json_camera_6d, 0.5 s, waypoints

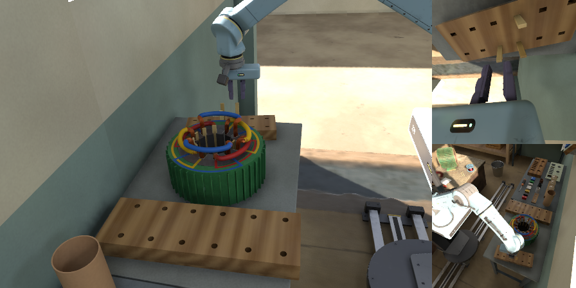R 51 -144 1025, 7 84 54, -99 1 11, 22. Base. Camera 561, -8 -83 -55
{"arm": {"position": [0.051, -0.144, 1.025], "rotation": [-0.084, 0.548, -0.832, -0.994, 0.013, 0.109], "gripper": 0.022}, "base": [0.000, 0.000, 0.000]}

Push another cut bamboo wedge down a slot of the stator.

{"arm": {"position": [0.057, -0.121, 1.039], "rotation": [-0.075, 0.548, -0.833, -0.995, 0.018, 0.101], "gripper": 0.022}, "base": [0.000, 0.000, 0.000]}
